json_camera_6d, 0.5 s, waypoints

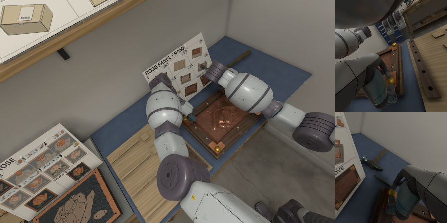R 351 -152 931, 20 49 85, 82 -55 13, 10, tips 24 37 132, 27 79 134, 8 55 79. L 100 41 862, 21 53 82, -85 -32 42, 10, tips 25 -37 133, 26 -79 134, 9 -56 79. Base. Camera 1607, -16 -52 -84
{"right": {"position": [0.351, -0.152, 0.931], "rotation": [-0.532, -0.670, 0.518, 0.823, -0.554, 0.128], "gripper": 0.010, "thumb": [0.024, 0.037, 0.132], "index": [0.027, 0.079, 0.134], "middle": [0.008, 0.055, 0.079]}, "left": {"position": [0.100, 0.041, 0.862], "rotation": [-0.483, 0.786, -0.386, -0.851, -0.317, 0.420], "gripper": 0.010, "thumb": [0.025, -0.037, 0.133], "index": [0.026, -0.079, 0.134], "middle": [0.009, -0.056, 0.079]}, "base": [0.000, 0.000, 0.000]}

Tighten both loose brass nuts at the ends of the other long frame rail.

{"right": {"position": [0.351, -0.154, 0.935], "rotation": [-0.986, 0.121, 0.117, -0.049, -0.870, 0.491], "gripper": 0.013, "thumb": [0.024, 0.034, 0.132], "index": [0.027, 0.081, 0.135], "middle": [0.008, 0.055, 0.080]}, "left": {"position": [0.096, 0.041, 0.863], "rotation": [0.491, 0.695, -0.526, -0.846, 0.524, -0.097], "gripper": 0.015, "thumb": [0.024, -0.035, 0.133], "index": [0.026, -0.082, 0.135], "middle": [0.009, -0.055, 0.079]}, "base": [0.000, 0.000, 0.000]}
